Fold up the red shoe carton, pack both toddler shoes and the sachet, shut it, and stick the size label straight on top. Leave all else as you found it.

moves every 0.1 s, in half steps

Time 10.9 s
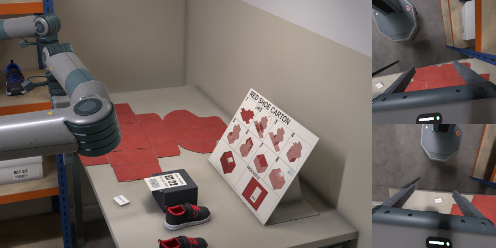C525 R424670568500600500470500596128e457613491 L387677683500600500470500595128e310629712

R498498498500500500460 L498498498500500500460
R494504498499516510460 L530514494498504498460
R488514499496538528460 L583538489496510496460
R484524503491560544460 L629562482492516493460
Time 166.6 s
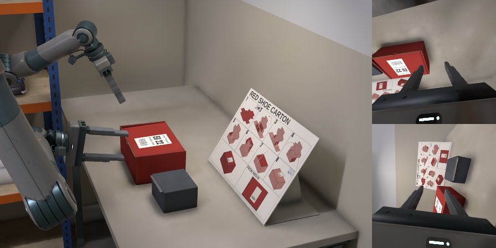C525 R460682603593519531482598494070e428669504 L446677689540591513469500595070e343653685

done
